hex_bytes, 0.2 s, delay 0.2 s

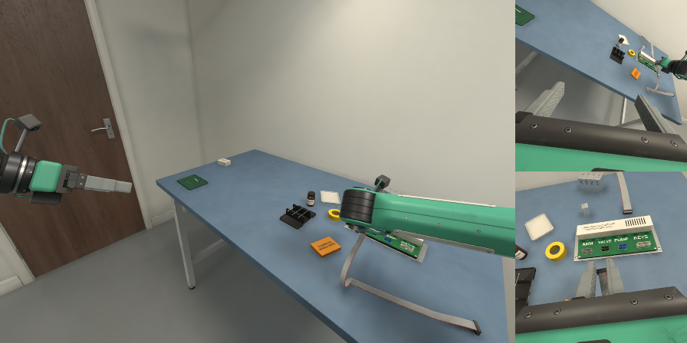R 330 390 509, 52 62 59, 75 0 -66, 16. L -305 213 391, 62 51 60, 78 -30 -55, 110. Base. Camera 508, 0 41 91, 100 0 0

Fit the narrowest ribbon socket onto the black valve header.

7B380290D7D980381FFFF800800800800800800000800800800
